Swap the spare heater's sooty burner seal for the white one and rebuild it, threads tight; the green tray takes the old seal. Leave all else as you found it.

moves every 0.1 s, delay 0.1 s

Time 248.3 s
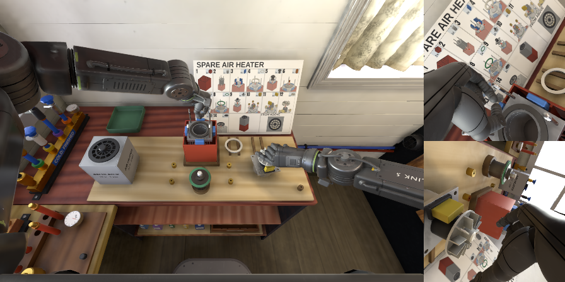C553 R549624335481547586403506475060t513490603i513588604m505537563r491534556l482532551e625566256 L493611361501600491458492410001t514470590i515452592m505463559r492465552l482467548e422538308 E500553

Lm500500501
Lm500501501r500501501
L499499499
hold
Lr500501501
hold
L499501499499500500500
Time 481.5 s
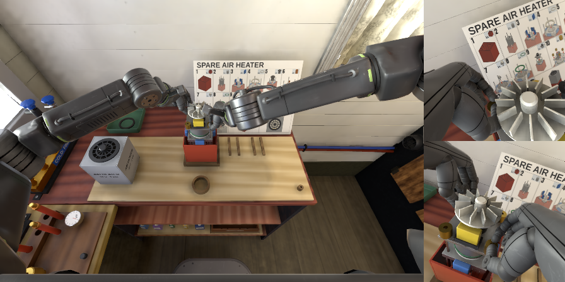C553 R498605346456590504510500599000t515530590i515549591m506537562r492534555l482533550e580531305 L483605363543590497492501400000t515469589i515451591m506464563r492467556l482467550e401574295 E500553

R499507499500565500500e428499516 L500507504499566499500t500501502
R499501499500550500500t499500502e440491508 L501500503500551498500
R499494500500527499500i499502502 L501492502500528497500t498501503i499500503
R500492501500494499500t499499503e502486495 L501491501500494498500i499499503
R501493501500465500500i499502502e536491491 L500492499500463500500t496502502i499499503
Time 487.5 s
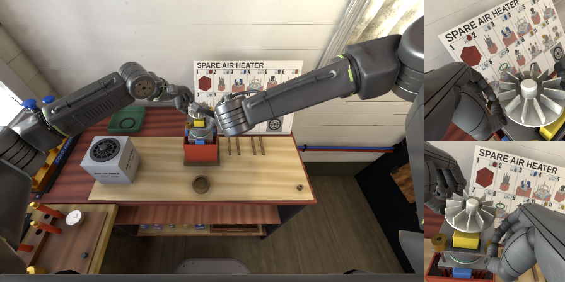C552 R498605347459590518541501591000t514531589i516548590m506537562r492534555l482533550e572531309 L482605363538591482460498408000t516469589i516451589m506464563r492467556l482467550e403573298 E500553

R499493499500522499500i499503503 L501491501500523497500i499500504
R500492501500487500500e508485494 L500491500501487499500t496501502
R501493500500459500500t500498503e544495491 L500492497501457500500
R503494498500440501500t500499500e565503486 L501495494500438500500t499500500i500499500e475504481
R503497497501434500500t500500499i500499499e565506484 L503496492501432499500t501500500i500500499e488513487
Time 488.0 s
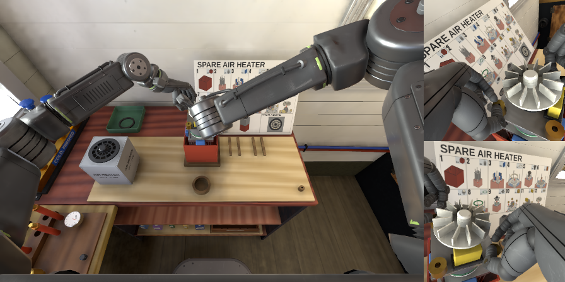C553 R498603346465590525560501580001t514530592i515550593m506537562r492534555l482533550e565526307 L482603362533591474441498419000t513470591i515451593m506464563r492467556l482467550e406571297 E500553

R503505498501449501500 L503503496502447497500t501500499
R502512500501472501500 L502510501503470497500i500500499
R501514499500507501500 L500513502501507498500
R499510498500537500500e473515514 L499510501499539500500t501500500
R499509498500558500500e447508518 L499509502499560501500
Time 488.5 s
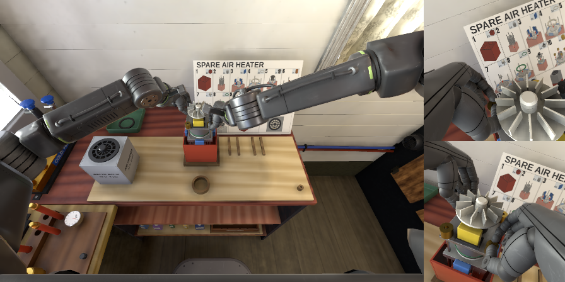C553 R498605346456590503507500600000t515530590i515549591m506537562r492534555l482533550e580530305 L482604363543590499496500400000t514470590i515451591m506464563r492467556l482467550e401575295 E500553

R498508499500567500500e429504518 L500508504499569500500
R499502499500556499500e434492510 L501501504500557498500t499501502
R499494499t500499503i499502503 L502493502i500500503
R500491500500501499500t500498504e493482495 L501491501500500498500t497500502
R501492500500469500500e530488491 L501492499500467499500i499498503
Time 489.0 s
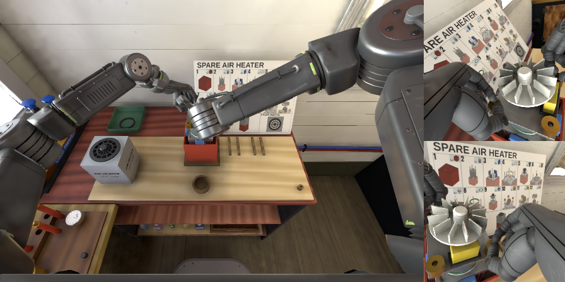C553 R499605347469590531571501570000t514531589i516548591m506537562r492534555l482533550e560529310 L482605363529590469429499430000t517470590i516452590m506464563r492467556l482467550e410573301 E500553

R502494498500446501500t500499501e559500488 L501494495501444500500t498500501i500499501e472500481
R503496496500434501500t500500499i500500499 L502495492501433500500t500500499i500500499e482509484
R503501497501442501500 L503499494502440498500
R503510500502461501500 L502507499503460497500
R501514500501493501500 L501513502501492498500
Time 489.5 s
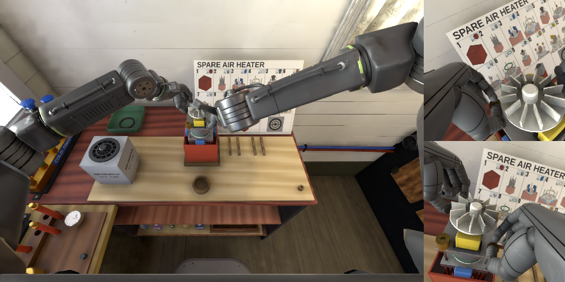C553 R498603346457590507518501598001t514530591i515549592m506537562r492534555l482533550e577527305 L482603362541591492484498401000t514470591i516451592m506464563r492467556l482467550e402573295 E500553

R499512499500526500500e482517512 L499512502500527500500
R499509498499552500500e457513518 L499509502499553501500
R498508499499565500500e436509519 L499508504499567500500t500500502
R498505499500562500500e430497513 L500504504499564498500i499501502
R499497499500543499500t500499503i499501503e446486504 L501496503500545497500i499500503
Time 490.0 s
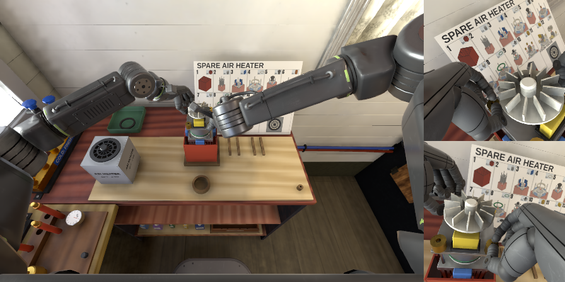C552 R498605347460590519545501589000t514531588i516548590m506537562r492534555l482533550e571532310 L482605363537591480456498410000t516470589i516451589m506464563r492467556l482467550e404573298 E500553

R500492500500515499500 L501491501500515497500t497501503
R501492500500481499500t501497504 L501491500501479499500i499499503
R501493499500454500500e550498490 L501493496501451500500t497501501e472499481
R502495497501437501500t500499500e567505486 L501495493501434500500i500500499e477506481
R503499497501436501500t500501499i500500499e561507485 L503497493502434499500t500500499i500500499e490513488
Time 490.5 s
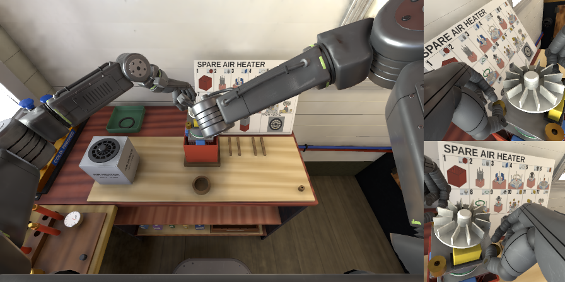C553 R498603346464590524557501582001t515529592i515549593m506537562r492534555l482533550e566526307 L482603362534591475444498417001t514470592i515451593m506464563r492467556l482467550e406571297 E500553

R503507499501454501500 L503505497502452497500e500514494
R502514500501481501500 L502512501502480498500
R501513500500516500500 L500513502500517499500
R499510498500544500500e465516516 L499509502499546500500t501499499
R499509498500562500500e442510519 L499508503499564500500
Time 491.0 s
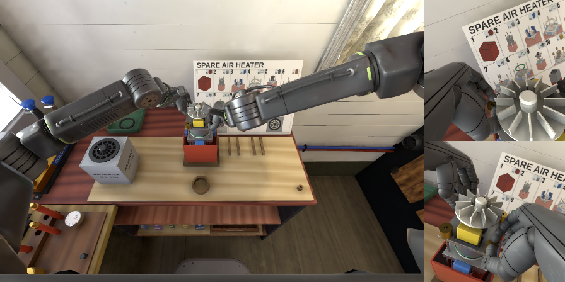C553 R498605346456590504510500600000t516530590i515548591m506537562r492534555l482533550e579530305 L482605363543590497493500400001t514471591i515452590m506464563r492467556l482467550e402576295 E500553

R498507499500566500500e428502516 L500506504499567499500
R498500499500550499500t499499502i499501502e439489507 L500498503500551498500
R499493500500526499500t499498503i499502503 L501491501500526498500t500497499i499498504
R500492501500491499500e504483494 L500490500500490499500i499498505
R501493500500461500500e541493491 L500491498500459500500i499497504
